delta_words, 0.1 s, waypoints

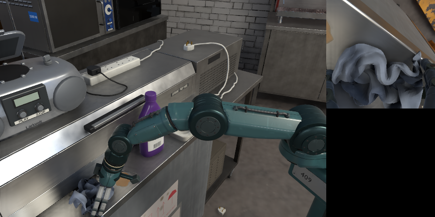R -189 643 548, -37 93 -1, 4 0 -100, 106, tips 0 -72 117, 10 62 122, -10 68 120. Camera 670, 0 52 85, 100 0 0

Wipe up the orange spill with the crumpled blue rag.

R up 1 tipaway 0 close 40t500531509i500473504m500473508
